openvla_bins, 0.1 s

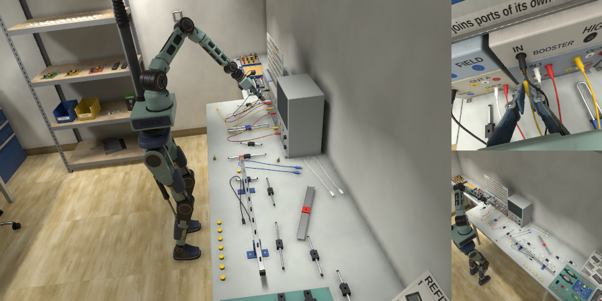R 226 -336 2063, 71 57 42, 7 54 -84, 11. Base. Camera 994, -10 -83 -55

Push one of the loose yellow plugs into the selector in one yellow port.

132 128 128 129 131 127 0 128 128 128
